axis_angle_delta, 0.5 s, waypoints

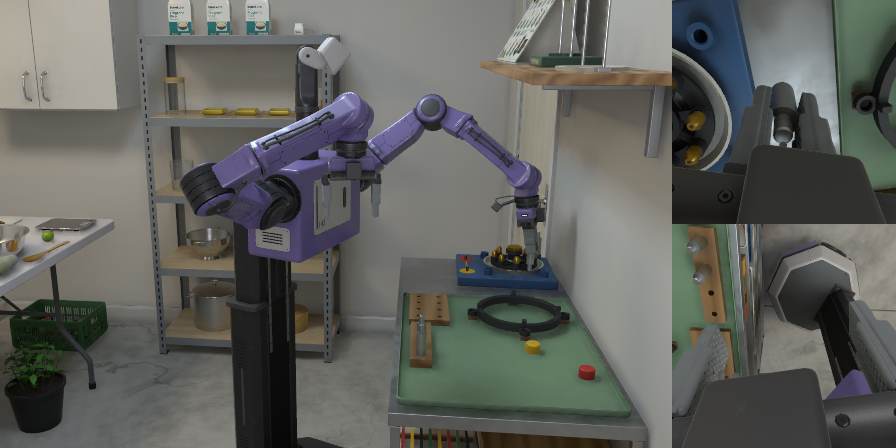R 345 -295 359, 0 0 -100, -81 -59 0, 94. L 587 358 140, 17 0 -99, 5 -100 1, 21. Base. Camera 1026 -1559 705, -48 84 -25, 87 49 0

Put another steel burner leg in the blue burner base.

right position: 0.0 0.0 0.0; rotation: -0.19 -0.98 0.08 0.3
left position: 2.3 8.6 -1.1; rotation: 0.05 -0.04 1.00 9.5; gripper: 0.0
base: 0.0 0.0 0.0
